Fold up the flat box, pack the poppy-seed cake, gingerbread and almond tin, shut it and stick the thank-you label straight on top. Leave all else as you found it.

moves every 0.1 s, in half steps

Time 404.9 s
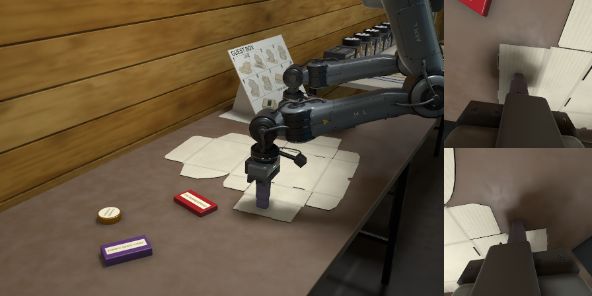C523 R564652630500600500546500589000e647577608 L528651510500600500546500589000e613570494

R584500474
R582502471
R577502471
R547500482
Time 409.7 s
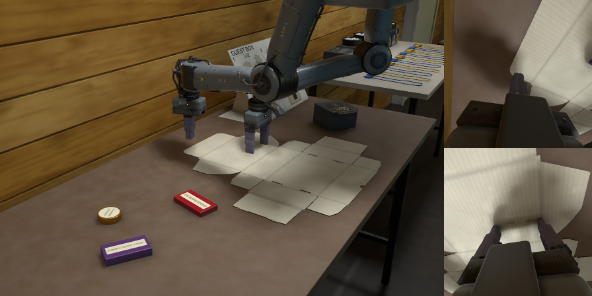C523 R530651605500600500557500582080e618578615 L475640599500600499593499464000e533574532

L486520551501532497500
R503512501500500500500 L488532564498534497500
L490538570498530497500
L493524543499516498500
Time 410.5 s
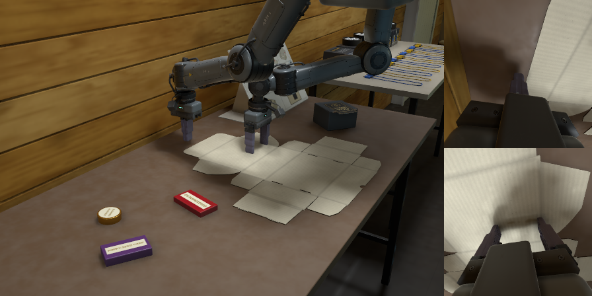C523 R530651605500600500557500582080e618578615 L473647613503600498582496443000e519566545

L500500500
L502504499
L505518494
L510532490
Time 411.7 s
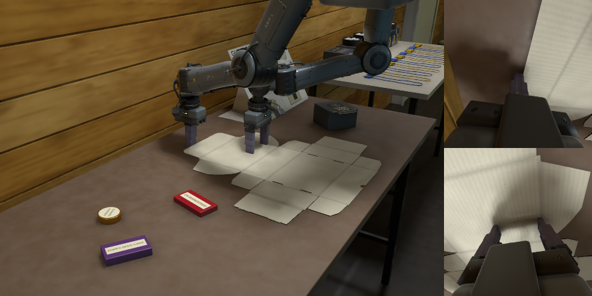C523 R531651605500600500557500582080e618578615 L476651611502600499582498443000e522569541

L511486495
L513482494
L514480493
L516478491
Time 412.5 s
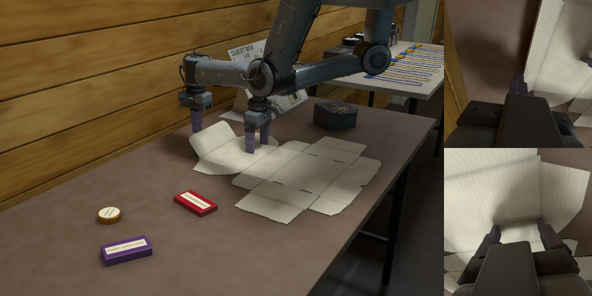C523 R531651605501600500557500583080e618578615 L482637607501600499582498443000e532573537

L556482464
L559496462
L560512461
L559524462
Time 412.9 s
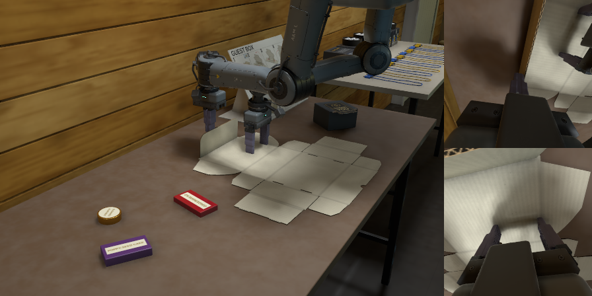C523 R531651605500600500557500583080e618578615 L494635599502600499582497443000e544576531

L533516477
hold
hold
L498472489498492501500
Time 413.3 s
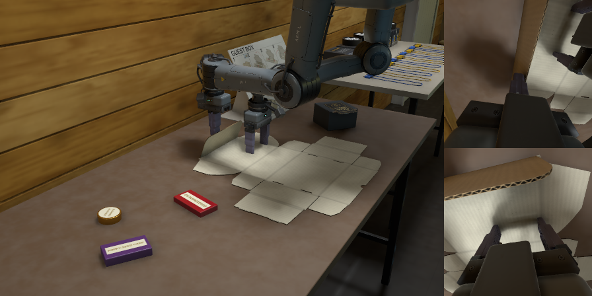C523 R531651605500600500557500583080e618578615 L496636597503600498583497444000e546577529

L494448480498482501500
L490460471500472500500
L487486467500466500500
L487500463498466501500
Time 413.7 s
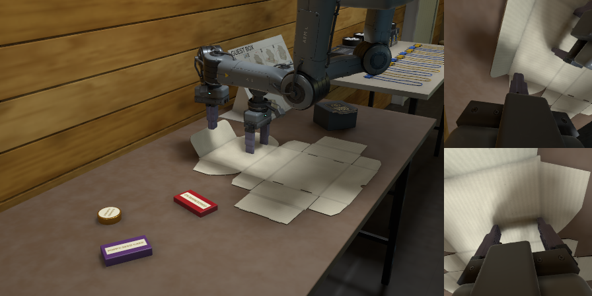C523 R531651605500600500556500583080e618578615 L494629591503600499593497463000e552577528

L488502465499464503500
L488502465499464503500
L488504465498464501500
L488504465500464500500
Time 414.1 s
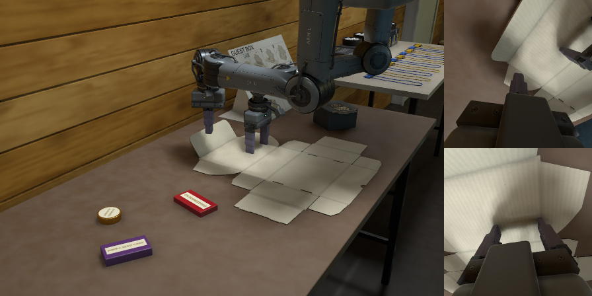C523 R531651605500600500556500583080e618578615 L491629583502600499600498491000e554578523

L488502465501464502500
L487502463499464503500
L487504463499464503500
L488506465501466502500
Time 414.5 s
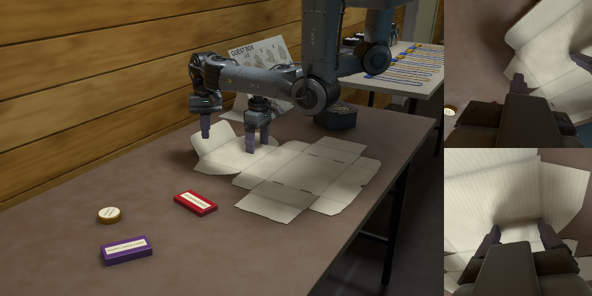C523 R531651605500600500556500583080e618578615 L489630575500600500598500518000e557578518

L489508466500466500500
L487510467500464500500
L487512467502464499500
L488516469502464499500
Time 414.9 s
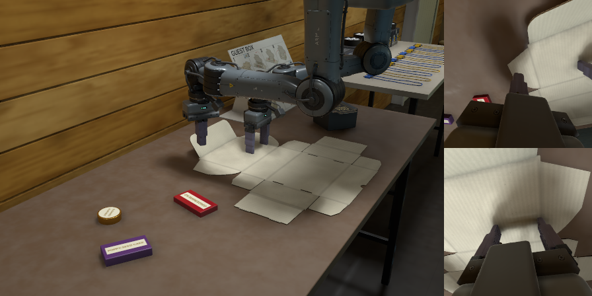C523 R531651605500600500556500583080e618578615 L486633568501600501589499545000e559578516

L488520472500464500500
L488524469500466500500
L488524469502466499500
L490524471502464499500
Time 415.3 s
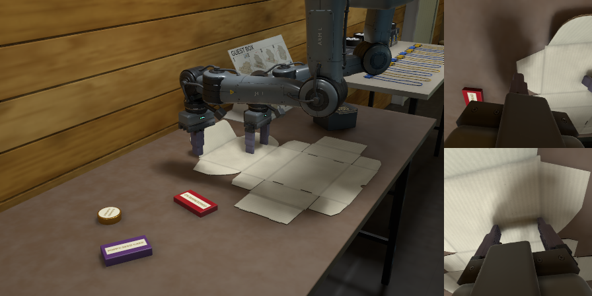C523 R531651605500600500556500583080e618578615 L484638561502600502574498567000e560577515

L488526472502464499500
L489540474502470499500
L491552480500476500500
L495536489500486500500
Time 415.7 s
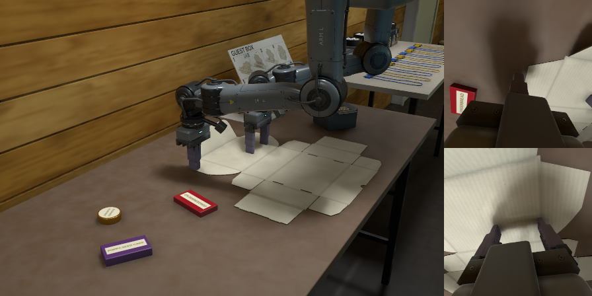C523 R531651605500600500556500583080e618578615 L482647556502600503558497582000e561577514

hold
L500500500500498500500
hold
L500502500
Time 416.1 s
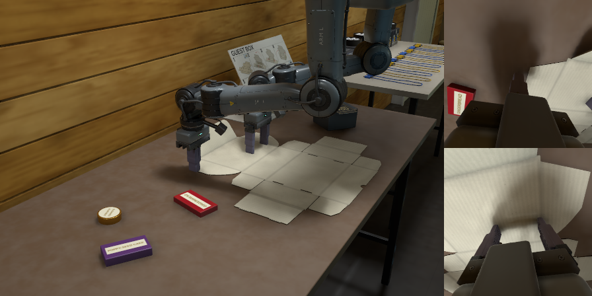C523 R531651605500600500556500583080e618578615 L482648556502600503556496582000e561577514

L505518504
L510532508
L510522510
L508506512
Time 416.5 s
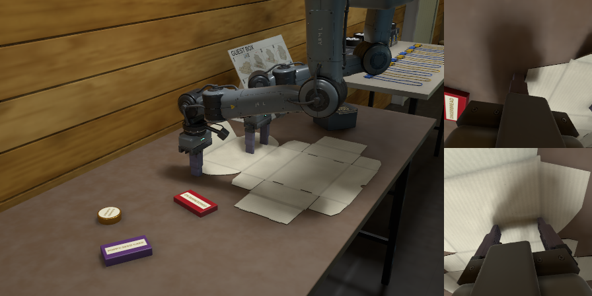C523 R531651605500600500556500583080e618578615 L483652557502600503556497583000e560577513

L509504516
L512504518
hold
L507502510
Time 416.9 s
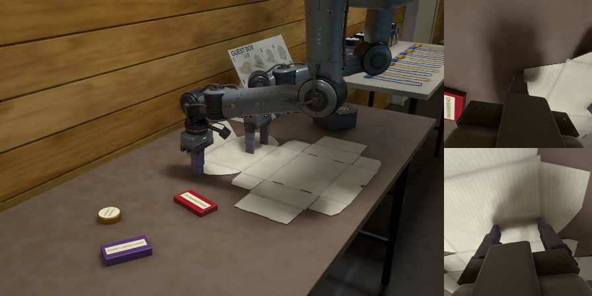C523 R531651605500600500556500583080e618578615 L484652558501600502556498583000e560577513

L507498510
L507492510
L507484510503500498500
L508478512505500497500
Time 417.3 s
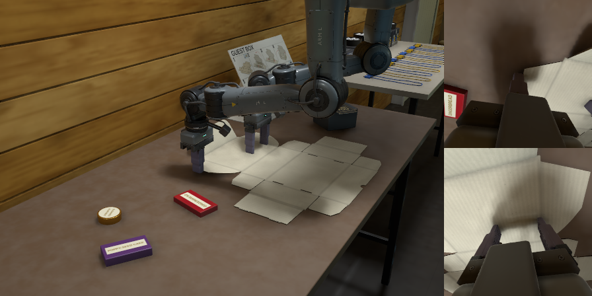C523 R531651605500600500557500582080e618578615 L484649559502600503556497583000e560577513

L509478513506500498500
L510476515508500502500
L517466522511502505500
L525458533516502509500
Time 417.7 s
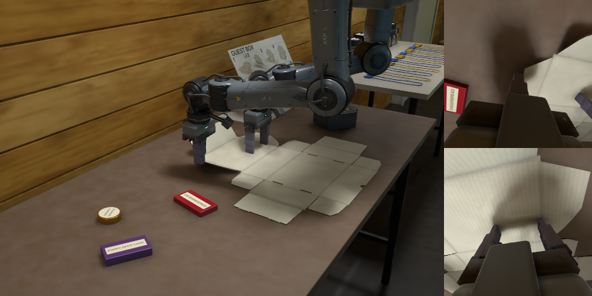C523 R530651605500600500557500582080e618578615 L486642561498600508556494583000e565577514

L532460543517500510500
L538470552517500508500
L541484557515500504500
L537492554
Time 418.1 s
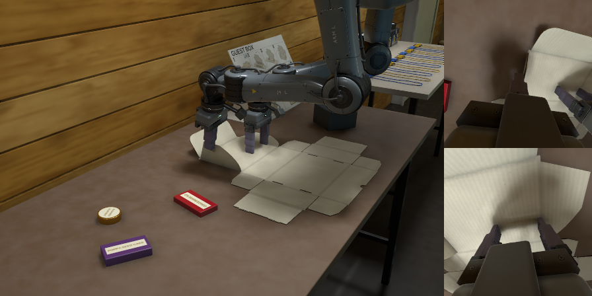C523 R530651605500600500557500582080e618578615 L493636571492598518556489582000e574575514

L533504548504500499500
L532516546
L529530543
L526538538
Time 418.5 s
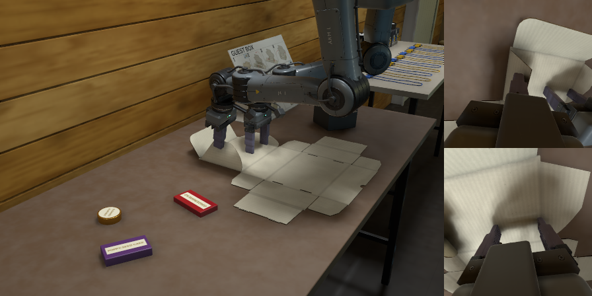C523 R530651605500600500557500582080e618578615 L500641581493598519556488582000e571575510

L520546530
L516548523
L508536512
L502520503
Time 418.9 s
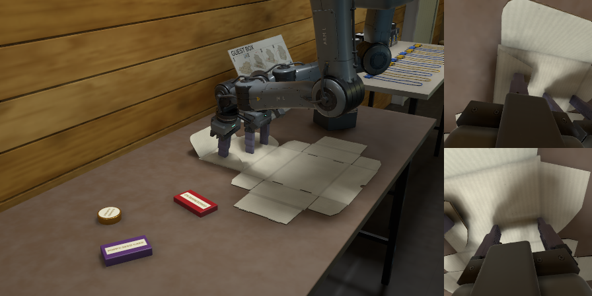C523 R530651605500600500557500582080e618578615 L502649585493598519556488582000e568576511

L500508500
hold
hold
R505486511500500500460
R510462522500498500460
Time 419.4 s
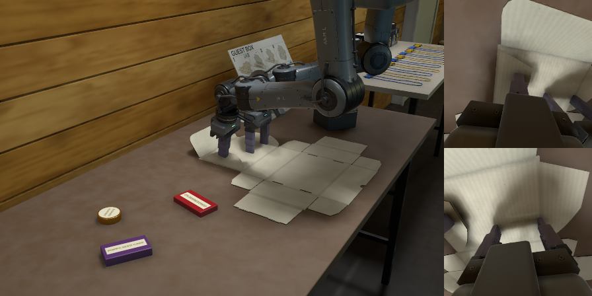C523 R531650605500600500557500582080e619578615 L502649585493598520556488582000e568576511

R514464541498498501460
R516482559
R520494569498500501460
R520496569498500501460
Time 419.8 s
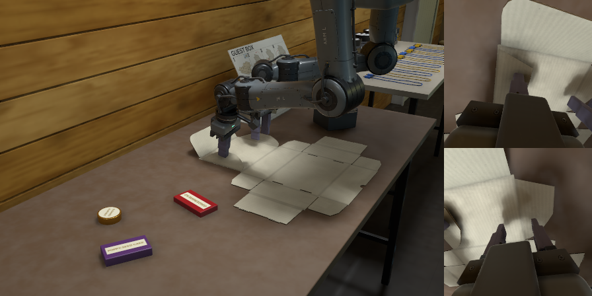C523 R534645617499600498556502583049e624578616 L502649585493598520556488582000e568576511

R519496567500500500460
R518496568500502500465
R519496570
R519498567498500501500
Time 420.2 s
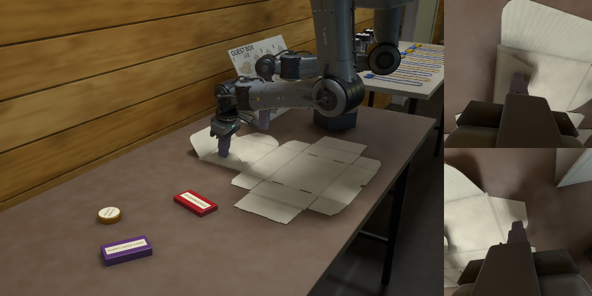C523 R539644632499600498557502582000e627578614 L502649585493598520556488582000e568576511

R517512556
R512526543
R507520524
hold
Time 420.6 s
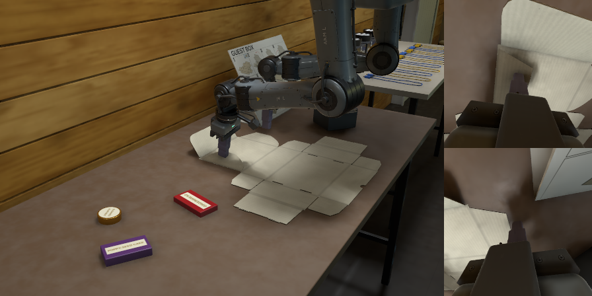C523 R541647642499600497556503583000e626578613 L502649585493598520556488582000e568576511

hold
R497520495
R493534490
R492524488
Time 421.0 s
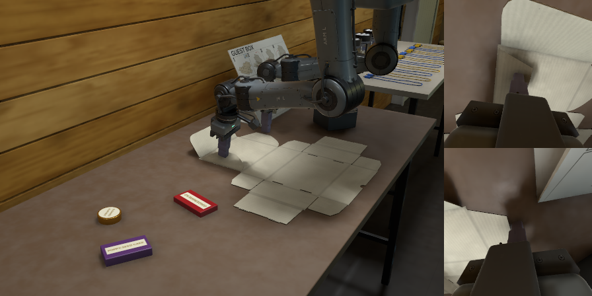C523 R540651641499600497556503583000e625578613 L502649585493598520556488582000e568576511

R492508488
R490504485
R488504482
hold
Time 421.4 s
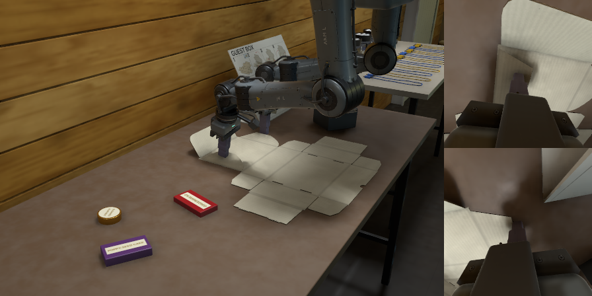C523 R539652639499600498557502582000e624578614 L502649585493598519556488582000e568576511

R494502487
R495498489 L500508500501500502500
R495492489
R495482489497500502500
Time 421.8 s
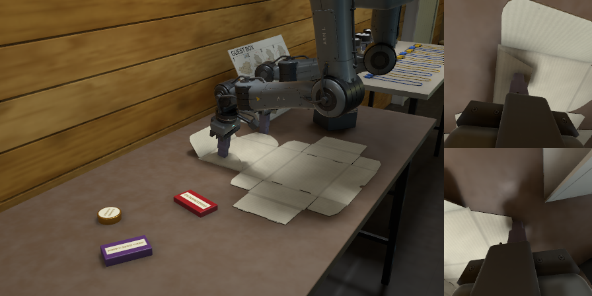C523 R539651639499600498557502582000e624578614 L502649585492598519556488582000e568576510

R495478489496500505500
R494478487497500507500
R493476486498498508500
R486464476499498513500
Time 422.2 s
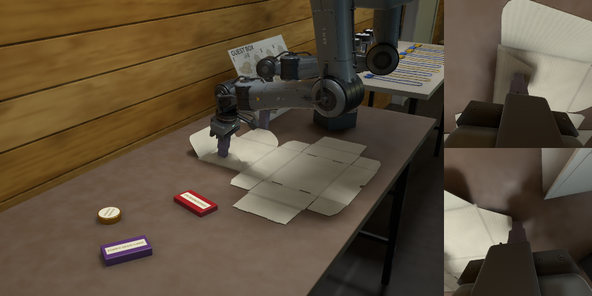C523 R538646638496600498557504582000e626578613 L502649585492598519556488582000e568576510

R479456466502500518500
R471458454504500519500
R467468448502500520500
R463482443499500516500
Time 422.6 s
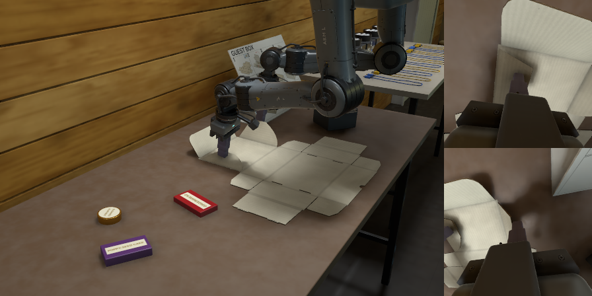C523 R533637631483599501556509582000e631577613 L502649585492598519556488582000e568576510

R465492446498500508500
R466504451499500506500
R470518453
R473528458
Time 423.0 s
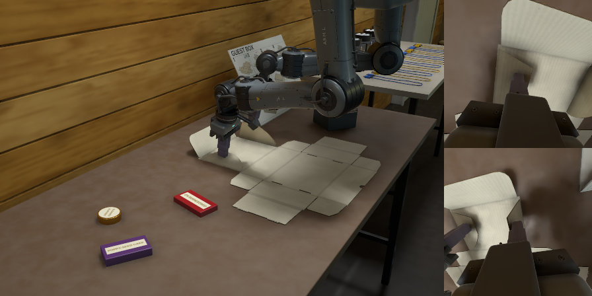C523 R526638619479598500556512582000e627578614 L502649585492598520556488582000e568576511

R477538463
R481546469
R487548477
R495536489
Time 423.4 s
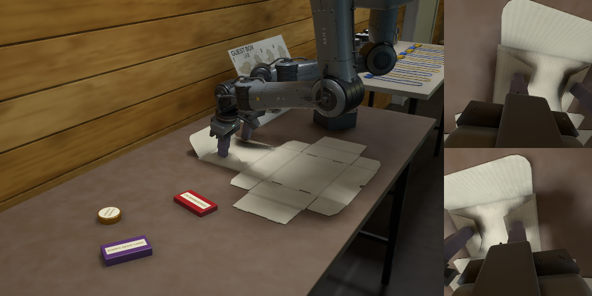C523 R521647612479598500556512582000e621578613 L502649585492598520556488582000e568576511

R501520497
R501510502
hold
hold
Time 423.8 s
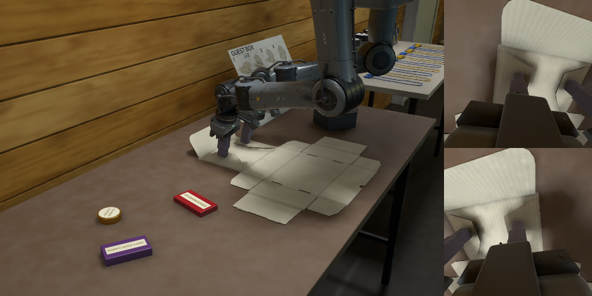C523 R521649612479598500556512582000e621578612 L502649585492598520556488582000e568576511

R501504502 L503504501
R501492502e498484501 L503492501e501484502
R501472502e498466501 L503472501e501466502
R500454500e500456500 L501454502e503456501
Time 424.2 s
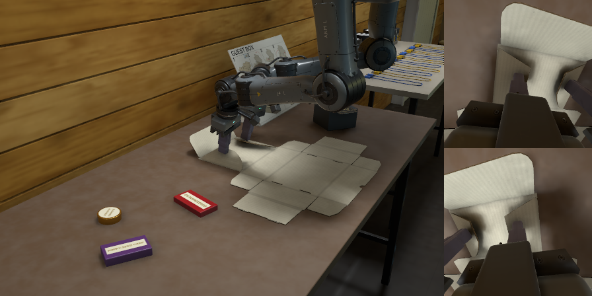C523 R521645612479598500556512582000e621574612 L502644585492598520556488582000e568572511

R500448500e501458502 L500448500e502458499
R500452500e501460502 L500452500e502458499
R500462500e500460500 L500462500e500460500
R500464500e499460498 L500464500e498460501
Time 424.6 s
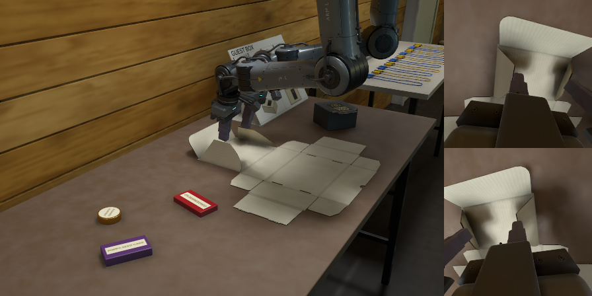C523 R521634612479598500556512582000e621565613 L503634585492598520556488582000e568563510

R500466500e499460498 L499466498e498460501
R500478500e496464498 L499476498e498464504
L500492500
hold
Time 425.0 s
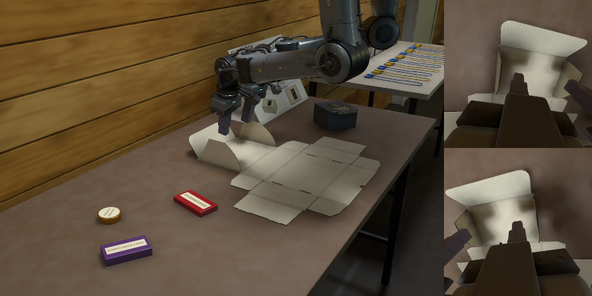C523 R521631612479598500556512582000e621558612 L503631585492598520556488582000e568556511

hold
R500498500
hold
hold
B497500500
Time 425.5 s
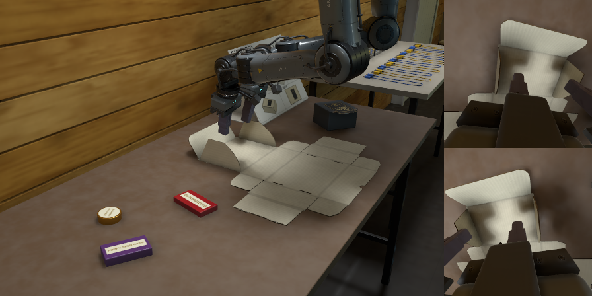C523 R521630612479598500556512582000e621558612 L503630585492598520556488582000e568556511

B487500502
B473500505
B459501507
B450501508
